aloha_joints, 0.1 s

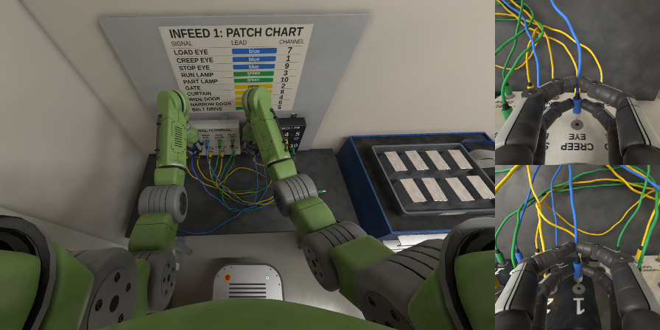R joints -19 27 29 55 123 144 49, 589 -29 165, 0 0 -100, -4 100 0, 0, tips 19 -8 143, 18 5 142, -18 11 144, -18 -11 144. L joints 4 10 53 47 125 142 33, 576 231 165, 0 0 -100, -4 100 0, 0, tips 19 6 143, 18 -5 143, -18 -11 145, -18 11 145. Torso joints 832. Base. Head 0 57. Camera 105 1 805, 54 0 -84, 0 -100 0
[0.064, 0.170, 0.931, 0.818, 2.174, 2.474, 0.582, 0.00, 0.019, 0.006, 0.143, 0.018, -0.005, 0.143, -0.018, -0.011, 0.145, -0.018, 0.011, 0.145, -0.323, 0.465, 0.507, 0.965, 2.144, 2.511, 0.862, 0.00, 0.019, -0.008, 0.143, 0.018, 0.005, 0.142, -0.018, 0.011, 0.144, -0.018, -0.011, 0.144, 0.832, 0.000, 0.000, 0.000, 0.000, 1.000]

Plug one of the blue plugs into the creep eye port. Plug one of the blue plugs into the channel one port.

[0.066, 0.185, 0.923, 0.807, 2.178, 2.470, 0.575, 0.00, 0.018, -0.015, 0.130, 0.018, 0.025, 0.121, -0.018, 0.027, 0.120, -0.018, -0.027, 0.120, -0.323, 0.483, 0.491, 0.956, 2.152, 2.501, 0.878, 0.00, 0.018, 0.013, 0.130, 0.018, -0.025, 0.121, -0.018, -0.025, 0.120, -0.018, 0.025, 0.120, 0.832, 0.000, 0.000, 0.000, 0.000, 1.000]
